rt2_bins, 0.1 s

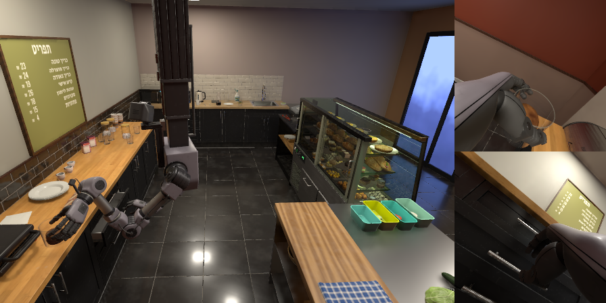R 361 -408 70, 78 -23 -58, 56 -17 81, 35, tips 15 22 124, 23 71 125, 5 72 125, -13 71 122, -33 72 109. L 557 423 619, 84 20 -50, 23 -97 0, 78, tips 15 0 124, 25 -92 125, 5 -93 125, -15 -91 121, -36 -86 109. Base. Camera 182 1371 1287, -31 -87 -39, -95 33 2

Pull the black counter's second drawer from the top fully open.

0 136 126 122 128 128 128 163 128 128 128 128 128 128 128 128 128 128 128 128 128 128 128 128 128 128 128 128 128 89 128 128 128 128 128 128 128 128 128 128 128 128 128 128 128 128 128 128
